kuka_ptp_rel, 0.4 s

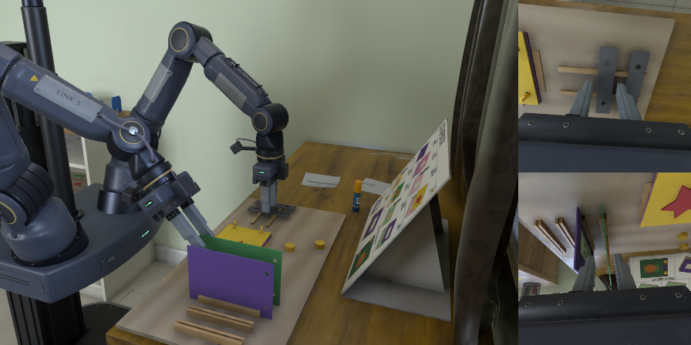R joints -7 9 5 121 -65 27 60, 492 -193 113, 64 -1 -77, 1 100 0, 26. L joints -20 35 -12 91 -15 59 18, 501 147 39, 1 0 -100, 1 100 0, 34. Torso joints 337. Base. Camera 838 -817 510, -33 88 -35, 93 36 1

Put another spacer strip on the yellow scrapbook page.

R: PTP_REL {A1 -0.07, A2 1.80, A3 -0.82, A4 -0.44, A5 -2.61, A6 -1.06, A7 2.36}
L: PTP_REL {A1 0.30, A2 0.83, A3 -0.07, A4 0.71, A5 -0.08, A6 -1.59, A7 0.14}
